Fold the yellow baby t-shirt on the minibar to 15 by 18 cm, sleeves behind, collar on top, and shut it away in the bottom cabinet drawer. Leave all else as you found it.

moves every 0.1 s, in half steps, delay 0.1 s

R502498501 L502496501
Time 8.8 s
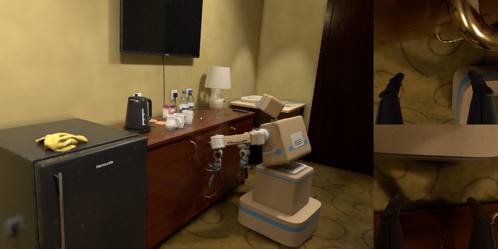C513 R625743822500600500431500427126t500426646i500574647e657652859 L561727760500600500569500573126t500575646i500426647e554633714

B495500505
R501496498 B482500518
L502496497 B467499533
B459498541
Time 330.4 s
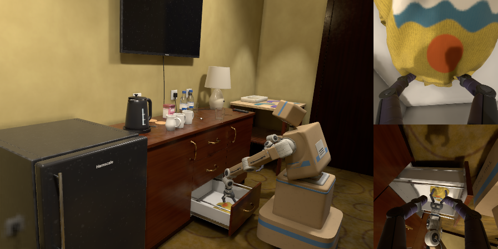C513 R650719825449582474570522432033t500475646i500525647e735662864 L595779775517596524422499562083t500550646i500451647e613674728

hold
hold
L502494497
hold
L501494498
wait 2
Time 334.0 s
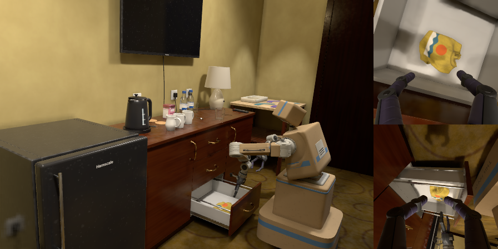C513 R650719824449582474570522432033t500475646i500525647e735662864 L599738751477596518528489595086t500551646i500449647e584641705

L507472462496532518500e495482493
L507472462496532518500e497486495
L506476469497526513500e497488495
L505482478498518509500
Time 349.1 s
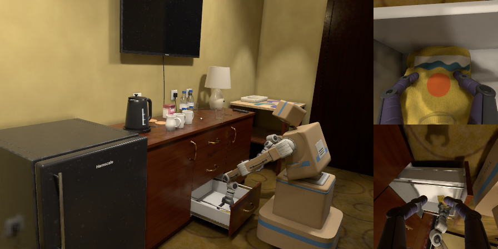C513 R650719824449582474570522432033t500475646i500525647e735662864 L576777727475590464419500558069t500544645i500458646e605676714

Lt500500501
Li500499501
L501496498
hold
Li500499500
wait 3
L501490498
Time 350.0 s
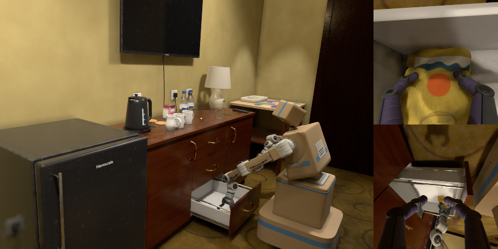C513 R650719824449582474570522432033t500475646i500525647e735662864 L576777726475590464419500558070t500544646i500457647e604677714

L501484498502502501500
L501482498
L501484498500500500500i500500499
L501484498i500501500
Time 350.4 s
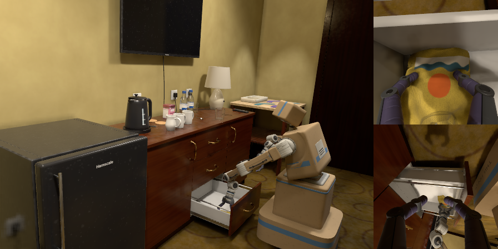C513 R650719824449582474570522432033t500475646i500525647e735662864 L576775726474590465419499559071t500544646i500456647e602676711

L501482498
L501482498
L500482500
L503476502500504500500
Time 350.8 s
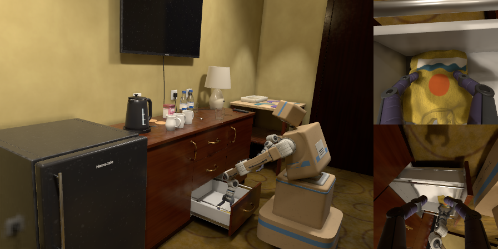C513 R650719824449582474570522432033t500475646i500525647e735662864 L576772726474590465419500559070t500544646i500457647e601674710

L503466505500508500500
L503454510500512497500
L506446512500516497500e478470498
L508446512500522497500e476464499
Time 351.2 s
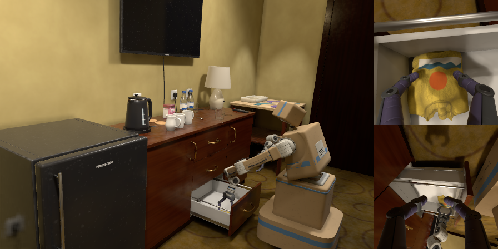C513 R650719824449582474570522432033t500475646i500525647e735662864 L577766728473590466423500563070t500544646i500457647e598672708

L510452510500526497500e476460501
L509460507499530494500e477462497
L509464505499532494500e481468492
L510468503499534494500e480468489
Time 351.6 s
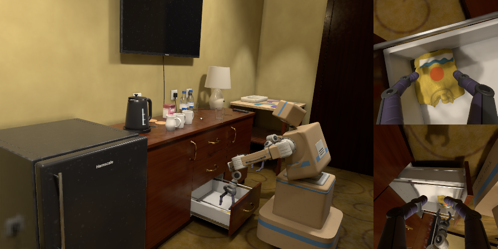C513 R650719824449582474570522432033t500475646i500525647e735662864 L578756730469591473436501577070t500544646i500457647e592663707

L512472504501536496500e481466492
L510474503501536496500e483466492
L510474503499536494500e485464493
L510474503499536494500e485462493
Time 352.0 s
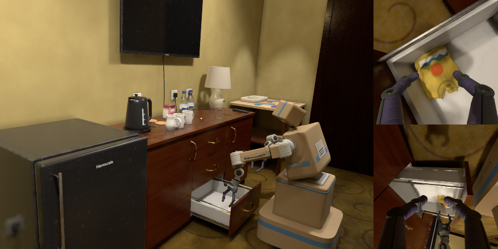C513 R650719824449582474570522432033t500475646i500525647e735662864 L580750732466592482459502591070t500544646i500457647e588656705

L512474502501536493500e486460492
L512472502502534494500e486458489
L510472500502534494500e487458487
L511472499499536494500
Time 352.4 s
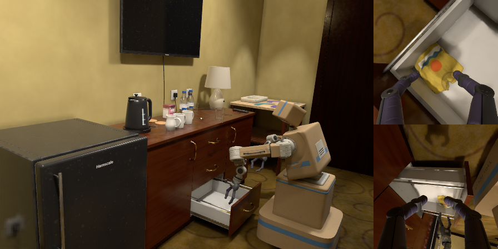C513 R650718824449582474570522432033t500475646i500525647e735662864 L583745733466594492484503599070t500544646i500457647e585647703

L514468496499536494500
L516466492502536494500
L516466490502536494500
L520466488501536496500
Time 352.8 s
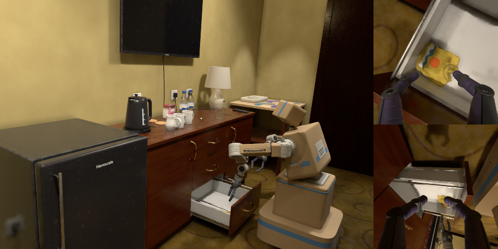C513 R650719824449582474570522432033t500475646i500525647e735662864 L586739732468595501511503599070t500544646i500457647e582641697

L524466483499536494500
L525466481499536494500
L525466481501534496500
L521472483501528496500
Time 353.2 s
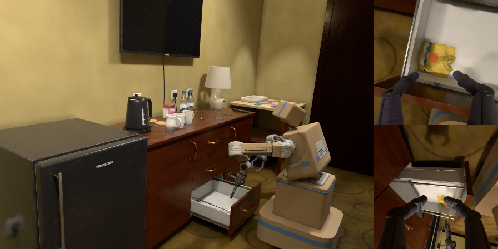C513 R650719824449582474570522432033t500475646i500525647e735662864 L590732729473596509538502593070t500544646i500457647e581636688

L514480488501520496500
L509488492
hold
L501498498500500500500
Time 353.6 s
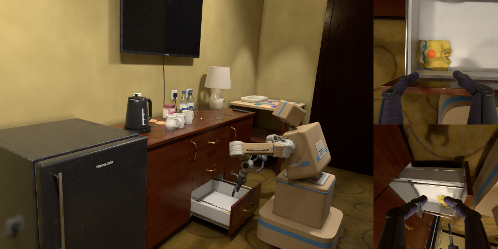C513 R650719824449582474570522432033t500475646i500525647e735662864 L594728727477596514552500586070t500544646i500457647e580633681

L500498500
hold
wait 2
L512496492498500499500
L525496484497502495500
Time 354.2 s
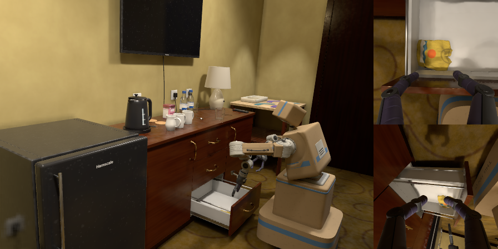C513 R650719824449582474570522432033t500475646i500525647e735662864 L594728726477596514551500586070t500544646i500457647e580633681

L537498476495504493500
L542500470495504491500
L542500470493504489500
L538500474493504489500
